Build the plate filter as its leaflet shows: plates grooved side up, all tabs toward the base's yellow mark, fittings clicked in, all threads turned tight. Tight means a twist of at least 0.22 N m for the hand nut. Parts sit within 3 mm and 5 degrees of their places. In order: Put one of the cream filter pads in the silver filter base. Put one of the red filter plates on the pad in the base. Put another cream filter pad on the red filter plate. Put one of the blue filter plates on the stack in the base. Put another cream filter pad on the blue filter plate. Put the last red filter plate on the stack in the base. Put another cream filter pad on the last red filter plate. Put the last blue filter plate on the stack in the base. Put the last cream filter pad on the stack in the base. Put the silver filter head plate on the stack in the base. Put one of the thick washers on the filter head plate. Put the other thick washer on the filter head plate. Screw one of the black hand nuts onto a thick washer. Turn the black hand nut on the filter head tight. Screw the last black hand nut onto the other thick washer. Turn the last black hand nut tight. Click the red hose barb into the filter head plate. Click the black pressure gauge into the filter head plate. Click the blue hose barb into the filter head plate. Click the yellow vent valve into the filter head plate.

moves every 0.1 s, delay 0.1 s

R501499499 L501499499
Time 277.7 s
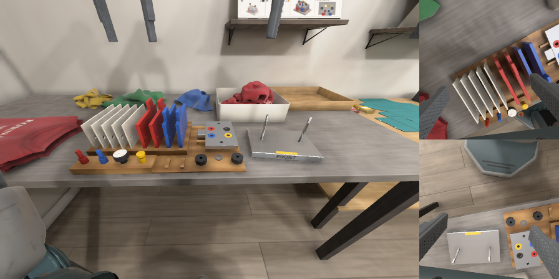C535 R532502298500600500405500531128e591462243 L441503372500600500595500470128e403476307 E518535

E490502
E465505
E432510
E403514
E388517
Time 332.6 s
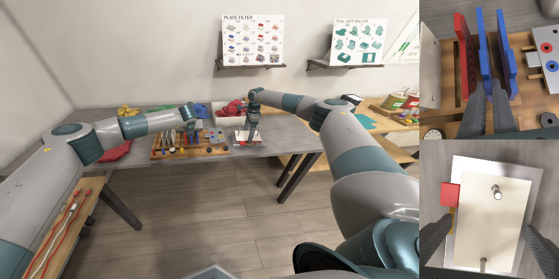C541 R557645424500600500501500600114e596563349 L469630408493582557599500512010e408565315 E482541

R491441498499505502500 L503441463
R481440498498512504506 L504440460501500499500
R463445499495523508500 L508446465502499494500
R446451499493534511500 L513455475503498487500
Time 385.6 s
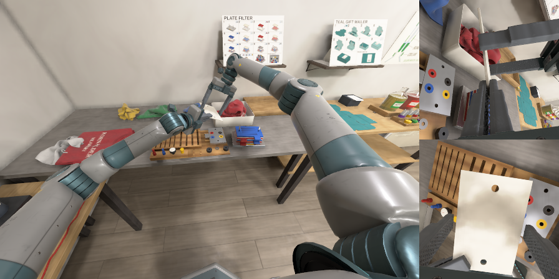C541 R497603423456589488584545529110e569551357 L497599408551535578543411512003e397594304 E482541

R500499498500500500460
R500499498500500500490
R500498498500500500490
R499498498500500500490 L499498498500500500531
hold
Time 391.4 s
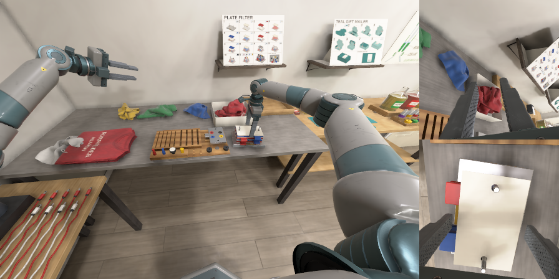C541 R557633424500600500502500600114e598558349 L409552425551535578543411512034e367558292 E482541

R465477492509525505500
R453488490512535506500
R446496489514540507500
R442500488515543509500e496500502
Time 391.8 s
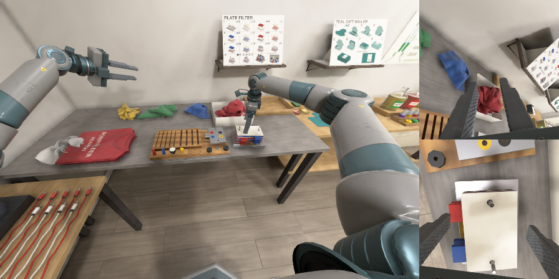C541 R548625423497599510525491596120e601555347 L409552425551535578543411512034e367558292 E482541

R441502487515544511500
R442505487515544513500
R444512488515543516500
R448521489515543519500
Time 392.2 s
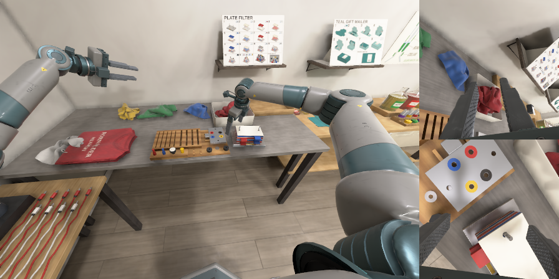C541 R530626419496596528568482571120e600555348 L409552425551535578543411512034e367558292 E482541

R453529491515541521500
R461532492514537520500
R471528494511529517500
R480519495508520512500 L500498498
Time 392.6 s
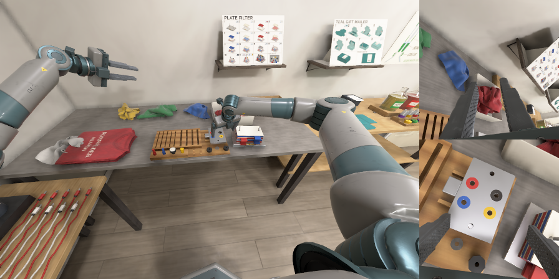C541 R514635416495589546595491529120e595563350 L409552425551535578543411512034e367558292 E482541

R490510497504511507500
hold
hold
hold
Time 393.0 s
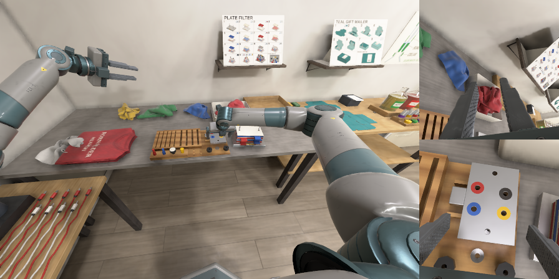C541 R509640415494585553599500512120e592569351 L409552425551535578543411512034e367558292 E482541

hold
hold
hold
R501499500
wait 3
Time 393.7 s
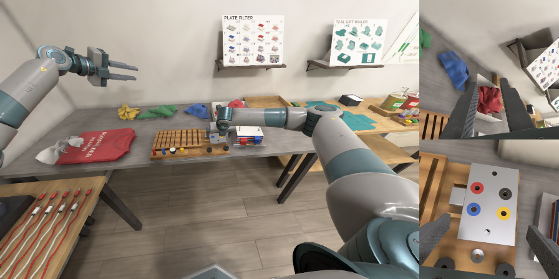C541 R509640415494585553599500511120e593569351 L409552425551535578543411512034e367558292 E482541

R499502502497500499491
R499506506494500499500
R498511510491499499500
R498515512490499500500
R498516511
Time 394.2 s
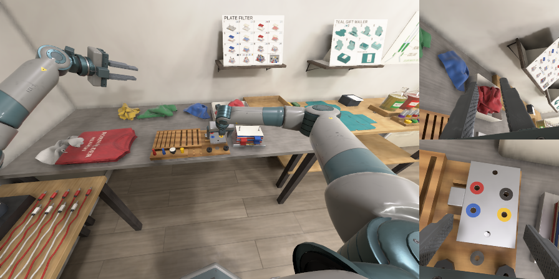C540 R509642417495588548599499512111e590569352 L409552425551535578543411512034e367558292 E482541

R499515508496500500500
R500511505
R500507503500500500496
hold
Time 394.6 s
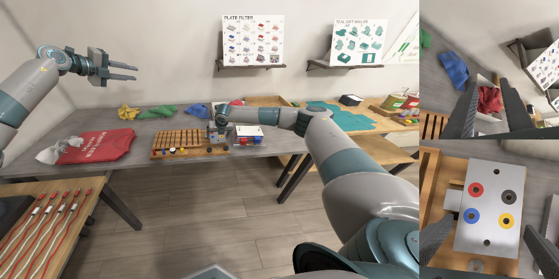C541 R509647420495591542599500512111e587571352 L409552425551535578543411512034e367558292 E482541

R500501500500500500460
R500499499500500500460e495498502
R500499499500500500490
R500499499500500500490
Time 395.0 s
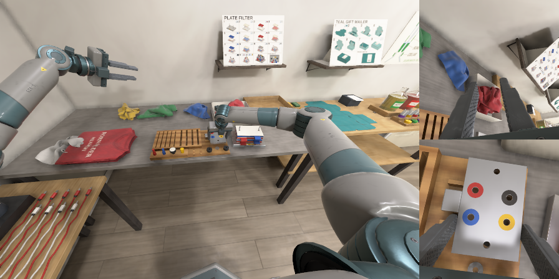C541 R509648421495591542599500512099e586572353 L409552425551535578543411512034e367558292 E482541

R500498499500500500490
R500495499
R500491499
R500485499
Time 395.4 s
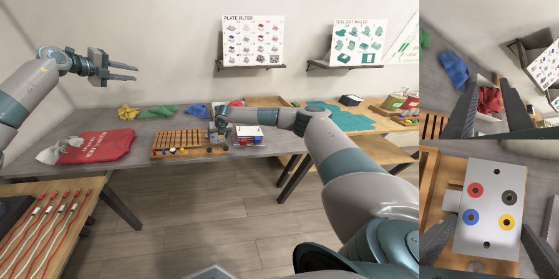C541 R509648421495591542599500512100e586571353 L409552425551535578543411512034e367558292 E482541

R500480499
R504477499501496500500
R509472499500489499500
R518461500498479498500
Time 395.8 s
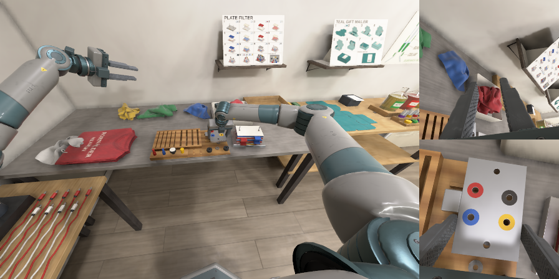C541 R509644421495591541599500513100e587569352 L409552425551535578543411512034e367558292 E482541

R527449500497469498500
R537443500496462497500
R544444500496458498500
R553456501497457499500
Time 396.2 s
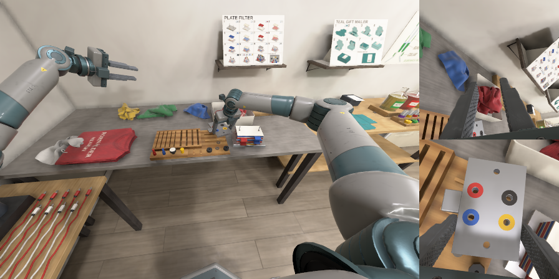C541 R516631421485593534591499542100e597562349 L409552425551535578543411512034e367558292 E482541

R560471502499457501500
R566483503501458503500
R568490503503459504500
R569493503503459505500
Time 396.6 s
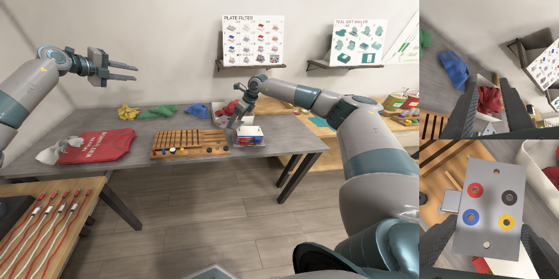C541 R534620422472594520560501580100e609559343 L409552425551535578543411512034e367558292 E482541

R569495503504459505500
R561499502503464505500
R549504501503471504500
R532508499502481502500
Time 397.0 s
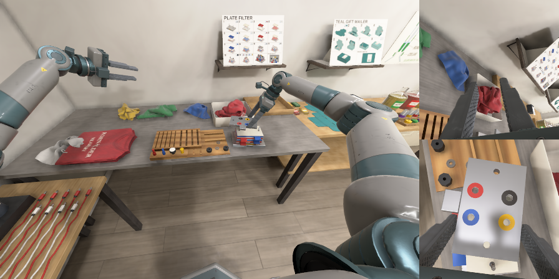C541 R556619424460591506518501598100e614561339 L409552425551535578543411512034e367558292 E482541

R517509499502490501500
R506506498
R501502498
hold
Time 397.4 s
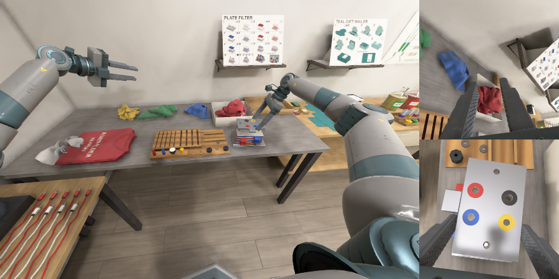C541 R565623424458591501502500600100e613563340 L408552425551535578543411512034e367558292 E482541

hold
R499497498499500501500
hold
hold
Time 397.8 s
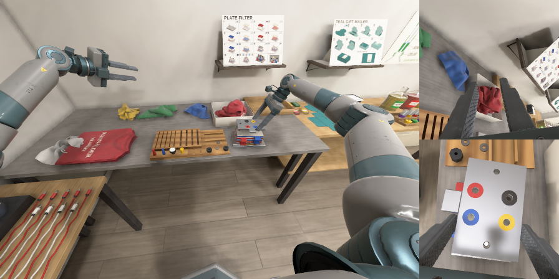C541 R565623424458591501502500600100e614563340 L409552425551535578543411512034e367558292 E482541

hold
R499500499
R499503499501499501500
R500506499
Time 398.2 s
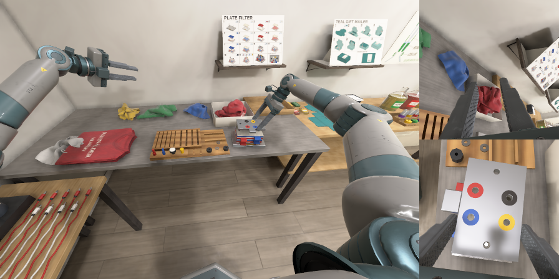C541 R565624424458591500501500600100e613563340 L409552425551535578543411512034e367558292 E482541

R500508498
R500509498500500501500
R499510498
R499510498
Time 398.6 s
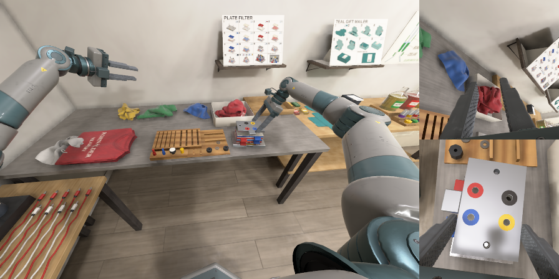C541 R565627424457591501501500600100e613565340 L409552425551535578543411512034e367558292 E482541

R499510498
R500509498
R500506498
R500503498
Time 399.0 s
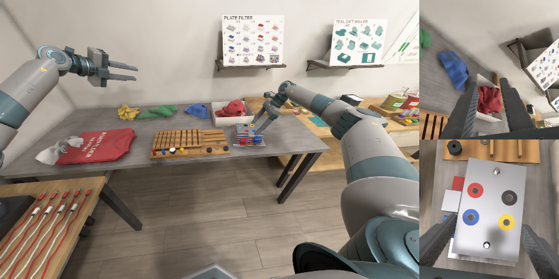C541 R565632424457590500501500600100e613567340 L409552425551535578543411512034e367558292 E482541

hold
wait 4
R498496498
Re496497503
hold
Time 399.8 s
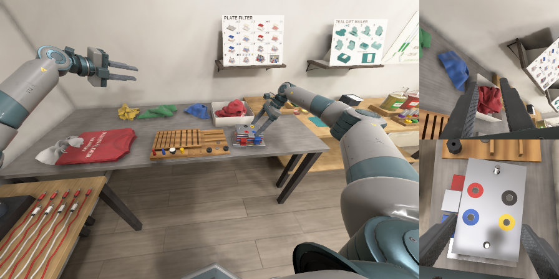C541 R565633424457590500501500600100e613567340 L409552425551535578543411512034e367558292 E482541

R499496498
hold
hold
R499498498500500500514
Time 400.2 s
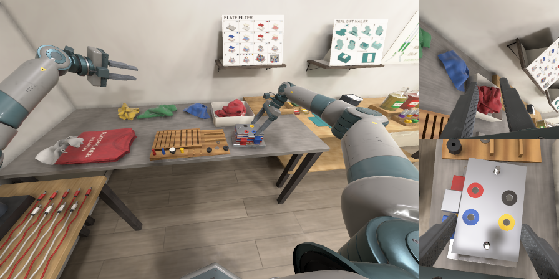C541 R565632424457591500501500600100e613566340 L409552425551535578543411512034e367558292 E482541

hold
hold
hold
R499498498
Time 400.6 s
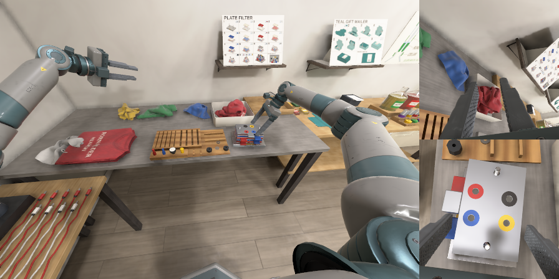C540 R565632424458591500501500600114e613566340 L409552425551535578543411512034e367558292 E482541

R499491498
R497482498500501500491
R488473495499504498500
R475470490497509496500
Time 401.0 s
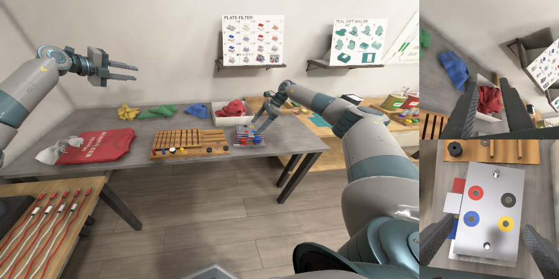C541 R564629424457590501501500600104e613565340 L409552425551535578543411512034e367558292 E482541

R456476484495515493500
R442486478493521490500
R432493475492524488500
R428496474492526487500
